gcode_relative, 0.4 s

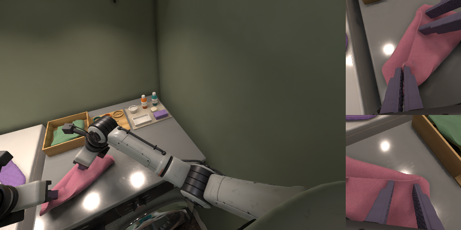R 577 122 24, 35 45 -82, 79 -61 0, 36. L 471 211 56, 44 -6 -90, -14 -99 0, 4. Head -27 40. Camera 145 -39 524, 68 -35 -64, -46 -89 0

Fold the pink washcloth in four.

T1 G91 G1 X0.1 Y0.6 Z-0.7 A0.1 B-0.2 C0.0 S25.7
T2 G91 G1 X0.0 Y0.1 Z0.0 A0.0 B0.0 C0.0 S2.7
